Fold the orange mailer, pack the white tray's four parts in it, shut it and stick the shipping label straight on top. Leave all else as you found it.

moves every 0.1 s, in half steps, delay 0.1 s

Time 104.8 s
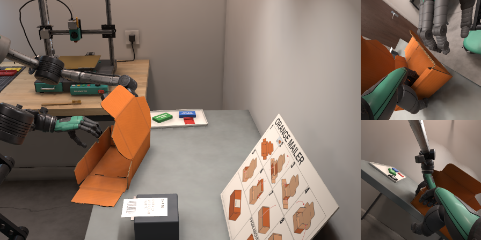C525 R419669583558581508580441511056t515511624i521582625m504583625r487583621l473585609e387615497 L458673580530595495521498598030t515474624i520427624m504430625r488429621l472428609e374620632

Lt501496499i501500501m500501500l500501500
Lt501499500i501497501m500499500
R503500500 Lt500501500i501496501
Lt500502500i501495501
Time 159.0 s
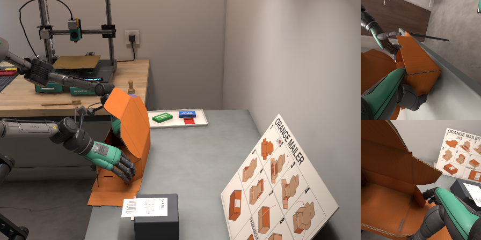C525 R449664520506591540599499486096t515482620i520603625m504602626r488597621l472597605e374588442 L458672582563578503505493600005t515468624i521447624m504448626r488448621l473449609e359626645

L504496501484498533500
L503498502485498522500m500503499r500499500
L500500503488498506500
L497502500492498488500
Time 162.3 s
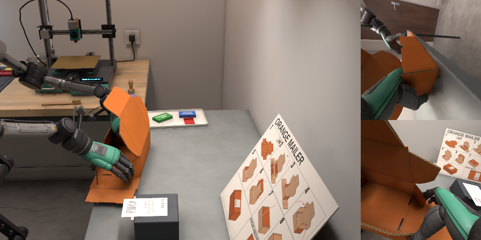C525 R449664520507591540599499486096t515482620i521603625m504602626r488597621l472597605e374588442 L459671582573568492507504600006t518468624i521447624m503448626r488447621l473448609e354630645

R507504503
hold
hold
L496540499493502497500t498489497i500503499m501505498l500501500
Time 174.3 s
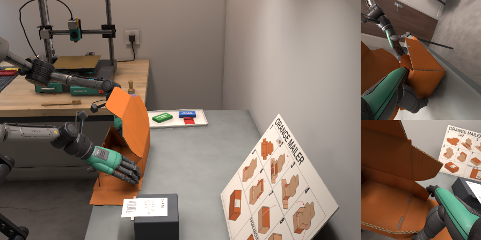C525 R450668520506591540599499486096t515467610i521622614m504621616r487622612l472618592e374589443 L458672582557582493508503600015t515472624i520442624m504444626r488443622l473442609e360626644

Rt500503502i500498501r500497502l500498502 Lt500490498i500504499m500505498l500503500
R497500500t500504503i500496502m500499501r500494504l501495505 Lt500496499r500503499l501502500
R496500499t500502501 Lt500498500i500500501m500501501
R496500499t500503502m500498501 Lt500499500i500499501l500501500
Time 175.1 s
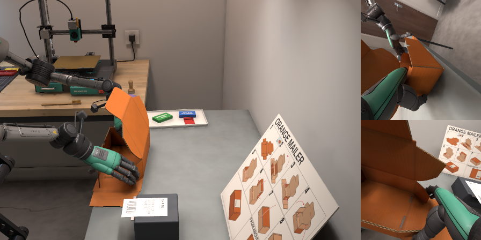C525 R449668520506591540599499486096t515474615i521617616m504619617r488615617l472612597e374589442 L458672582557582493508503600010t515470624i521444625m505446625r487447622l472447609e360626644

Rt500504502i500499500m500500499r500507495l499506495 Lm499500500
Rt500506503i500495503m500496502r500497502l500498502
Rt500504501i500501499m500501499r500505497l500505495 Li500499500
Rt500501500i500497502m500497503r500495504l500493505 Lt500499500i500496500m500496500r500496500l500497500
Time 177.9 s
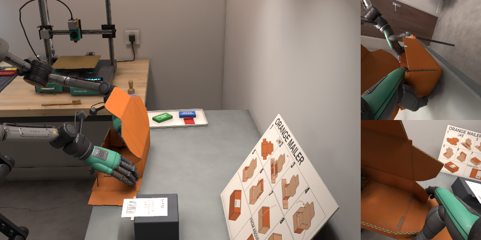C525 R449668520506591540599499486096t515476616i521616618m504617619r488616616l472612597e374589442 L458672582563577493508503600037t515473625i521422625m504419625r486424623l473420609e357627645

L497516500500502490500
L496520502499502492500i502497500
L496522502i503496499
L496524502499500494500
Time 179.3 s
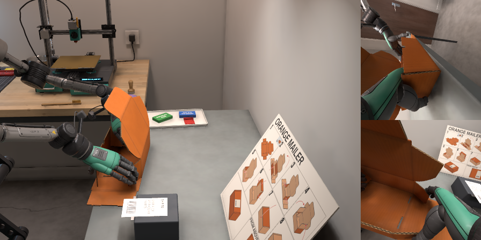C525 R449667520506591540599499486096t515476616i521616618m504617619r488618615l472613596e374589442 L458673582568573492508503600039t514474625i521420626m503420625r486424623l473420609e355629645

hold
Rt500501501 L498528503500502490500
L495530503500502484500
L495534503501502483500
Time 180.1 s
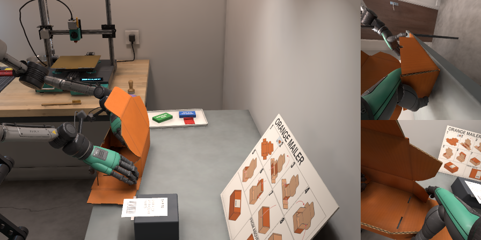C525 R449667520507591540599499486096t515477617i522616617m504617619r488618615l472613596e374589442 L458672582572569493507502600039t516474625i521420626m505419625r486424623l473420609e354629645

hold
hold
L492542504498504480500
L492544504497504478500
Rt499500500 L489546504497504478500
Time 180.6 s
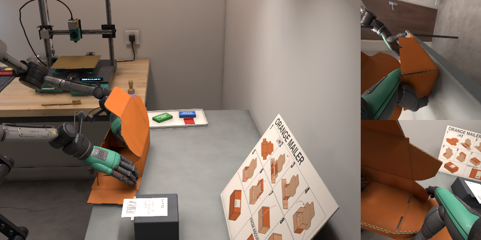C525 R449667520507591540599499486096t515476617i521617617m504617619r488618615l472613596e374589442 L459672582574567494507501600040t516474625i521420626m504419625r486424623l473420609e354630645

L488548503495502481500
Rt500501500 L487550500491502485500
L487550500489500488500
R505502504l500501499
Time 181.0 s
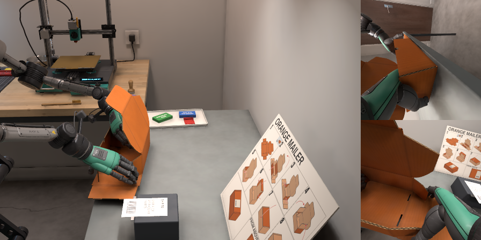C525 R449667519507591540599499486096t515477617i521617617m504617619r488618615l472613596e374589442 L459671582578563494510497599040t516474625i521419626m504419625r486424623l473420609e353630646

hold
L505504504499500502500
Rt500499500i501500501 Li500502501
hold
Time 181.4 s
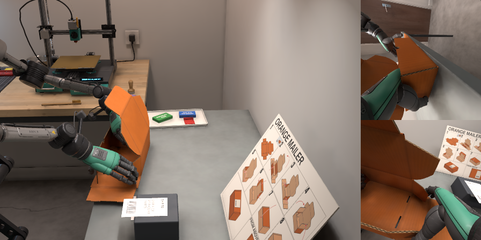C525 R449668520506591540599499486096t515477617i521617618m504617619r488618615l472612596e374590442 L460671583574567496509496599037t515472625i521420626m504419625r486424623l473420609e355628646

Ri501500500
Ri500500499
hold
Ri499500500
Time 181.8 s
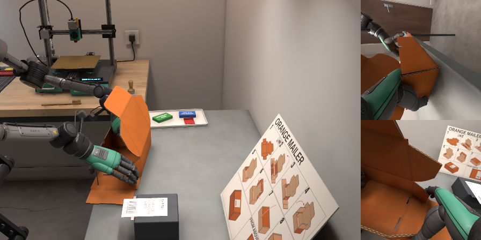C525 R449667520506591540599499486096t515476617i521617617m504617619r488618615l472612596e374589442 L460671583576564495510497599038t515473625i521421627m504419625r486424623l473420609e354629646

hold
Rt499501500 L498508499501500498500
L498506499502500504500
L500504500502500507500
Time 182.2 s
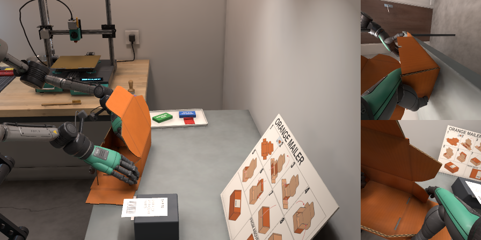C525 R449667520506591540599499486096t515477617i521617618m504617619r488618615l472613596e374589442 L460671583576565495510497599038t515473625i521421627m504419625r486424623l473420609e354629646

L503500500503500510500
Rt501500500 L503498500501500508500
Li500501500
hold
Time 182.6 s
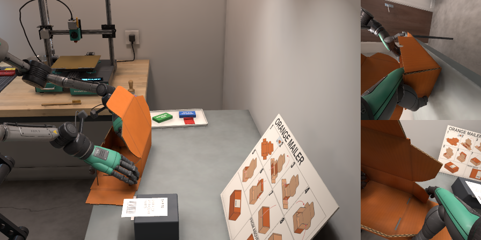C525 R449667520506591540599499486096t514477617i521617618m504617619r488618615l472613596e374589442 L460671583571570495510496599037t515472625i521421627m504419625r486424623l473420609e356628645

Li500502500
hold
Li500512499m500507501r501508500l499511500
Li502505501r500511498l499510501
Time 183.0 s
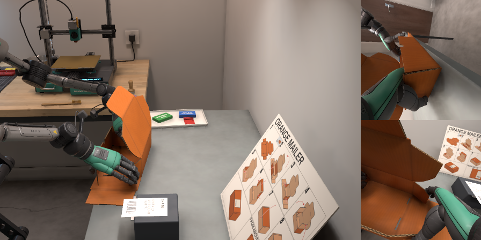C525 R449667520506591540599499486096t515477617i521617618m504617619r488618615l472613596e374589442 L460671583571570495510497599036t515472625i521422627m504420625r486424623l473420609e356628645

Lt500498500i502502501m500511497r500511497l499508501
Lt500497500i502497501m500511497r501511497l499507501
Rt501499500 Lt500499500i500502500m500511496r501511496l500508500
Rt501499499 Li500504500m500510496r501510496l500509499
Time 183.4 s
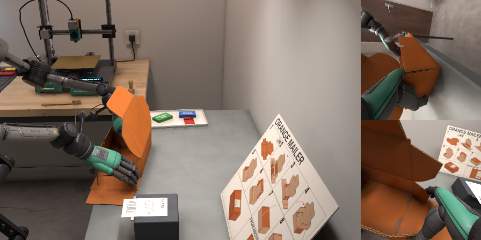C525 R449667520506591540599499486096t515477617i521617618m504617619r488618615l472613596e374589442 L460671583571570495510496599027t515472625i523426628m504433623r487439620l471433610e356628645

Lm501511495r501510495l501508499
Lm501510494r502510495
Rt499501501 Lm501510494r502510494l501503500
Lm500508496r502509494
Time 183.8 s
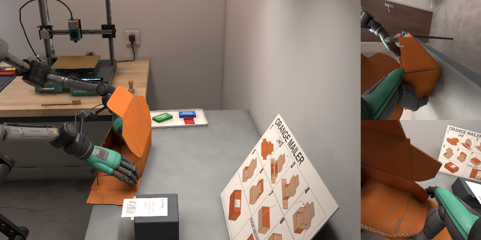C525 R449667520506591540599499486096t516476616i521617618m504617619r488618615l472613596e374589442 L460671583571570495510496599019t515473625i523430628m505447616r489451614l472443609e356628645

Lm500507498r501509494
Lm500506500r501509494
R500500500
L500500500500500500500
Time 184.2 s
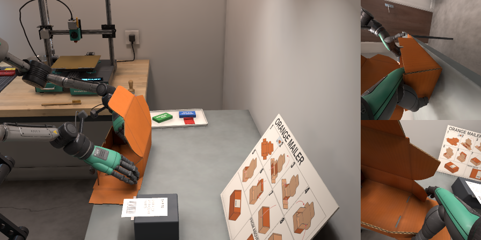C525 R449667520506591540599499486096t515477617i521617617m504617619r488618615l472613596e374589442 L460671583571570495510496599019t515476625i523430628m505454616r488456611l472443609e356628645

Ri501500500
hold
L499498502t500493499i498517497m499486509r500485511l501504500
L499496504
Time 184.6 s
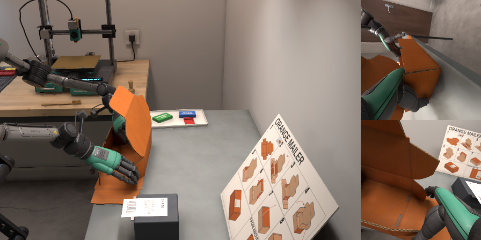C525 R449667520506591540599499486096t515477617i521617617m504617619r488618615l472613596e374589442 L460671583571570495511496599018t515475625i522434628m504451619r488454614l471444610e356628645

L501496506i499514498
Lt500496500m500497502r500497501l501500500
Lt501485496i500505497m500502499r500501499
Lt502474491i499510495m501506498r500503499
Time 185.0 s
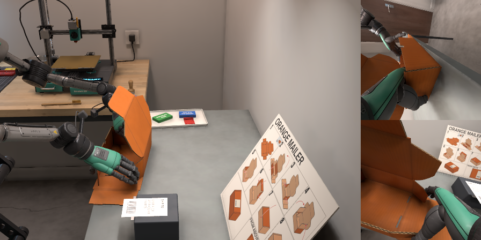C525 R449667520506591540599499486096t515477617i521617617m504617619r488618615l472613596e374589442 L460671584571570495510496599010t515469625i521446626m504441625r488443621l473447609e356628646

Lt503468486i498515492m501508497r500503499
Lt503473488i498517492
Lt503473488i499519491m500505498r500502499l500501500
Rt500500499
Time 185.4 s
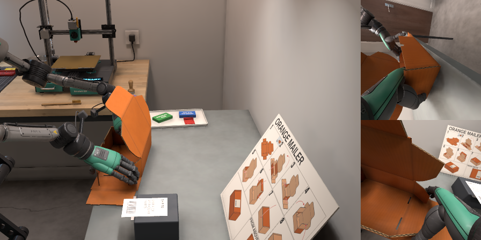C525 R449667520506591540599499486096t515477617i521617617m504617619r488618615l472613596e374589442 L460671584571570495510496599004t514464623i519446625m504445624r488445620l473446610e356628646

Lt505473488
Lt503473488r500501500
Rt501500500
Rt500500501
R500500500t501500501
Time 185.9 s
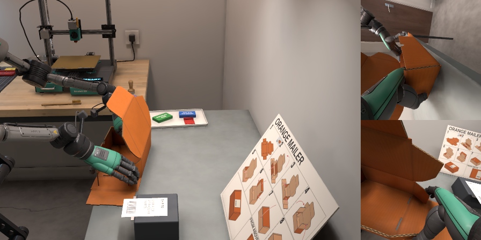C525 R449667520506591540599499486096t515477616i521617617m504617619r488618615l472613596e374589442 L460671584571570495510496599004t516465624i523446625m504446624r488446620l473447610e356628646

Rt500500501
hold
hold
Rt500500499 L500506500500500497500t501475490i496515494
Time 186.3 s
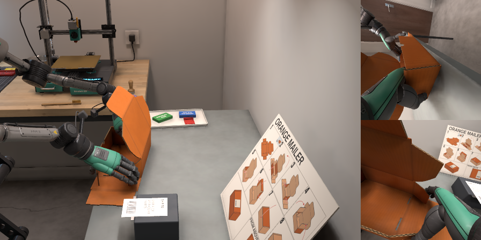C525 R449668520506591540599499486096t515476617i521617617m504617619r488618615l472613596e374589442 L460671584571570495510496599004t516465624i523446625m504446624r488446620l473447610e356628646

L498512499499500494500t501480492i497513495m500503499
L498518499501502493500t500483494i498511496m500502499
L500522500501502493500t501485495i499510496l500501499
Rt501501500 L499528502499502492500t501487496i498509497m500501500
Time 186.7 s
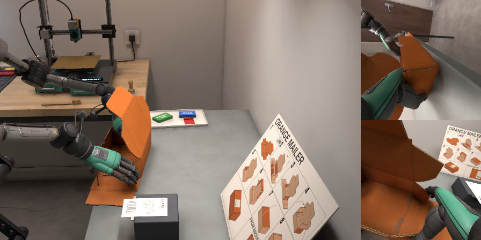C525 R449667520506591540599499486096t515476616i521617617m504617619r488618615l472613596e374589442 L460671583573568495510496599004t515465624i522446625m504445624r487446621l473447610e355628646

L499532502499502489500i499508497m501500500r500500501
Rt502500500 L499534502i500507497m500499500
Rt500500501 L499536502500502490500t501487496
Lt501488496r500501500
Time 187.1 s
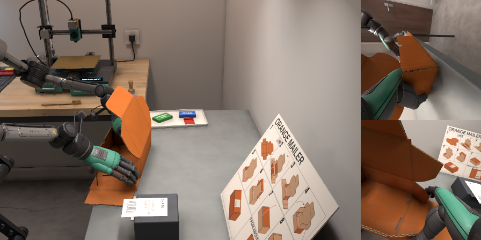C525 R449667520507591540599499486096t516477616i522617617m504617619r488618615l472613596e374589442 L460671583574567496509496600005t515466624i521446625m504444624r487445622l472447609e355629645

Rt499500500 Li499507498
hold
hold
R498478483t500501501i500499501m500498501r500499501l500499501 Lt502489497r500502499
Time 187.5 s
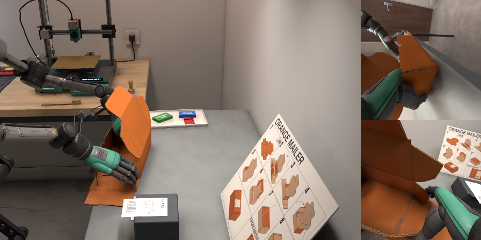C525 R449667520507591540599499486096t515477617i522617617m504617619r488618615l472613596e374589442 L460672583574567496509496600006t514466624i521446626m504444624r487446622l472447609e355629645

R489454466498500499500t500502501i500493504m500493504r500494504l500494505
R472438465491496485500t499500500i500488507m500488506r500488507l500490507
R455436482485490470500t500499500i500488507m500488505r500488505l500490507 Li500506497
R444438506479486455500i500487504m500488503r500488503l500490506
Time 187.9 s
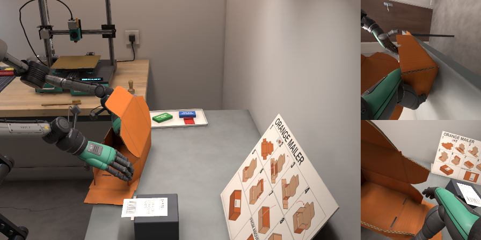C525 R446660514510592538599495487096t515478617i521611622m504611623r488612619l472607600e368586437 L460672583574567496509496600006t514466624i521446626m504444624r487446621l472447609e355629645

R443446526476486447500i500489502m500489501r500489501l500492504e466506478
R448458546477488443500i500490500m500488500r500488500l500491504
R458468559480492438500i500489500m500489500r500489500l500491503
R467480571483494438500i500489500m500488500r500489500l500492502
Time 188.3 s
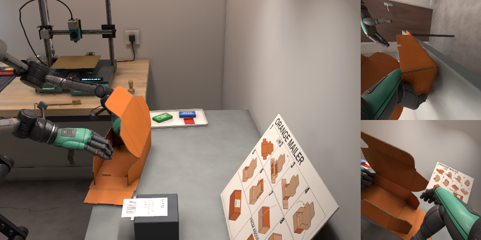C525 R434647519543587524589455500096t515477617i521593625m504593626r488594622l472594608e362590433 L460672583574567496509496600006t514466624i521446625m504444624r487446621l472447609e355629645

R475486580486496438500t500511504i500497500m500499500r500495500l500497501
R497492584489496440500t500529508i499491500m500496499r500496500l500499500e567562574
R515500587492498443500t500506503i500496500m500496500r500497500l500497500e567560586
R539506582496498451500t500502502r500496500e560552589
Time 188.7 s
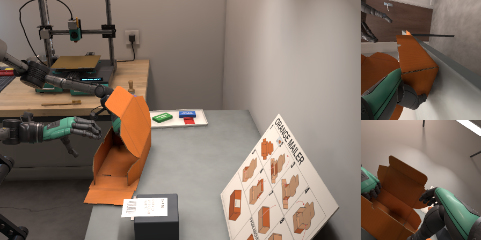C525 R431643533576563519562422508075t515494624i521583626m504586625r488586622l472588609e374602446 L460672583574567496509496600006t514466624i521446625m504444624r487446621l472447609e355629645

R554510574500498462500t500501501r500498500e548544584
R568514559501498473500t500507501e537532573
R573516543502498481500t500509501e527522560
R577518526500500490500t500510500e518510545
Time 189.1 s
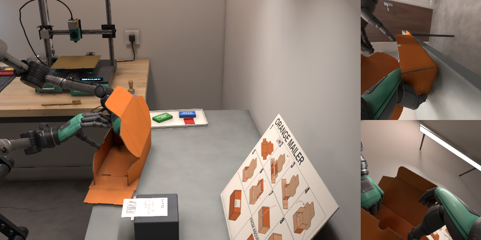C525 R442644547589541519540409509071t515496625i521582626m504582626r488583622l472585609e382609461 L460672583574567496509496600006t514466624i521446625m504444624r487446621l472447609e355629645

R577516513t500511500e515504532
R570500502t500510500e512492517
R561486497t500507500i500495499m500497499e511486506
R561480495t501521498i499487498m500493498e510482503
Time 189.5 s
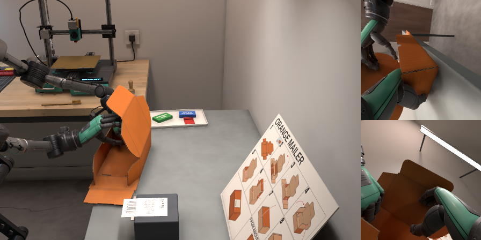C525 R456645549590538519537408508058t515509625i521582626m504582626r488583622l472585609e384608466 L460672583574567496509496600006t514466624i521446625m504444624r487446621l472447609e355629645

R563484494t502531494i499484497m500491498e509486507
R563492494t499496500i500506501m500504501e508488509
R561498495500498503500e508490512
R558504495499498507500t499482502r499502500
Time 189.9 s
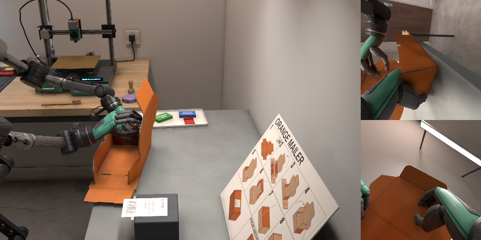C525 R466642548590538519537408508029t516530622i520570624m504576624r488581622l472585609e386606468 L460672583574567496509496600006t514466624i521446625m504444624r487446621l472448609e355629645

R552506496497500510500m500502500
R535506497r499502500
R517506501499500504500
hold
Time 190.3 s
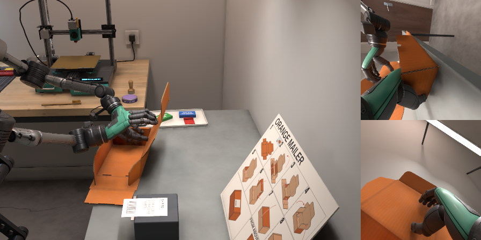C525 R475642547588543519542410510056t515511624i521582626m504583625r487583622l472585609e387605469 L460672583574567496509496600006t514466624i521446625m504444624r487446621l472448609e355629645

R504504501r501499500
R485502503501500496500t499501500
R461500507502500491500
R441502509502500491500e492510488
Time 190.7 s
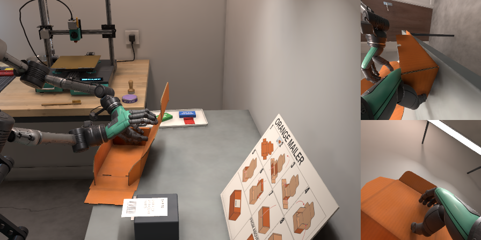C525 R473642547589542519541409509056t515511624i521582626m504583625r488583621l472585609e386606468 L460672583574567496509496600006t514466624i521446625m504444624r487446621l472448609e355629645

R436504510e491504485
R434506509e491506485
R438506510e490508487
R462506506
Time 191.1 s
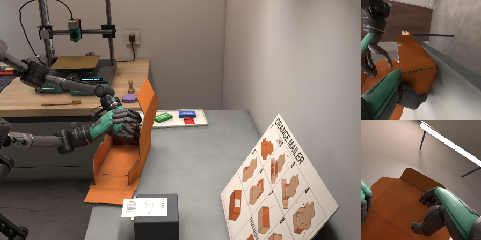C525 R459642549590539519538408508056t515512624i521582626m504583625r488583622l472585609e384607465 L460672583574567496509496600006t514466624i521446625m504444624r487446621l472448609e355629645

R488504503
R503504502
hold
R506502502
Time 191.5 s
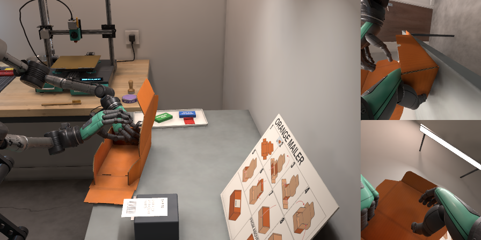C525 R455642549590539519538408508056t515512624i521582626m504583625r488583622l472585609e384608465 L460672583574567496509496600006t514466624i521446625m504444624r487446621l472448609e355629645

hold
R507504501
hold
hold
R506504502
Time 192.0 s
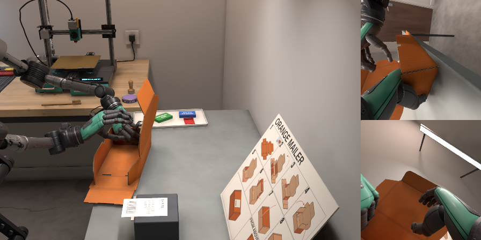C525 R455642549590539520538408508056t515512624i521582626m504583625r488583622l472585609e384608465 L460672583574567496509496600006t514466624i521446625m504444624r487446621l472448609e355629645

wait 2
Re494510495
Re479534488
R504504501500500500500e464554484
R504502501e454562487
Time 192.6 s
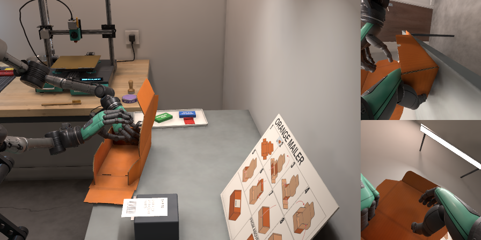C525 R455643549590539519538408508056t515512624i521582626m504583625r488583622l472585609e380614463 L460672583574567496509496600006t514466624i521446625m504444624r487446621l472448609e355629645

Re451560491
Re450560496
Re449558500
Re448558507
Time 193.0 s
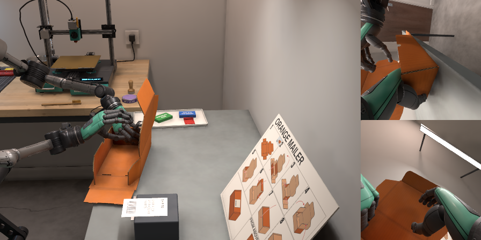C525 R455642549590539519538408509056t515512624i521582626m504583625r488583622l472585609e370626462 L460672583574567496509496600006t514466624i521446625m504444624r487446621l472448609e355629645

Re446556513
Re444556519
Re443554523
Re442550531
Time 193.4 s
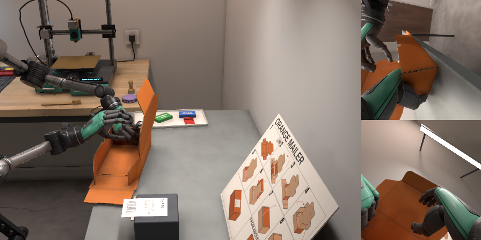C525 R455643549590539519538408509056t515512624i521582626m504583625r488583622l472585609e362634464 L460672583574567496509496600006t514466624i521446625m504444624r487446621l472448609e355629645

Re442548538
Re445542540
R504502501e465526528
Re486510512
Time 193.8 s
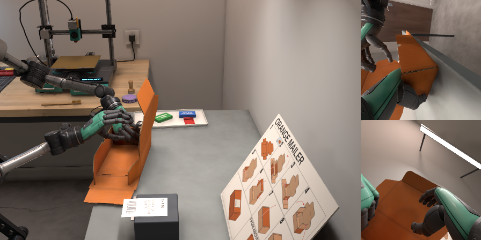C525 R455643549590539519538408509056t515512624i521582626m504583625r488583622l472585609e348645472 L460672583574567496509496600006t514466624i521446625m504444624r487446621l472448609e355629645

hold
hold
R480502487497504523500 L500532500507504488500t503485495i499508497m500501499
R454498471492506545500e446512485 L498530499514504488500t504473489i498514494m500505498r501503499
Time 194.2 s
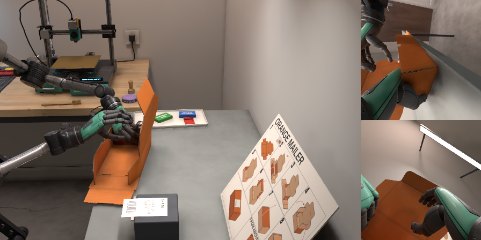C525 R455643549590539519539408509056t515512624i521582626m504583625r488583622l472585609e346646472 L460672583574567496509496600006t514466624i521446625m504444624r487446621l472448609e355629645

R435494463490506561500e459500465 L498530499514504488500t506462480i498521490m500508496r501504498
R432496461489504565500e495482452 L498530499507502491500
R427506457485498570500e513468439 Li499522490m501507497
R426512446481492569500e518460433
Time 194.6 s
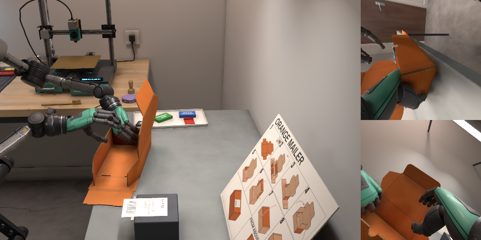C525 R441643541567574512573432511056t515512624i521582626m504583625r488583622l472585609e342643463 L460672583575566501509488599003t514464623i521445625m503446623r488447621l472448609e356628645

R425516430479478562500
R427524419479464555500
R432530409480454551500
R436532410481450546500
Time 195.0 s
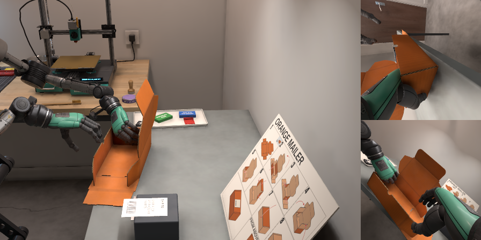C525 R423647526530595508589469534056t515512624i521582626m504583625r488583622l472585609e341628442 L460672583576565501509488599003t515464624i522446625m505446623r488447621l472448609e356628645

R452538426483444537500
R474548446486440527500
R498558468492436517500
R512564484495434509500
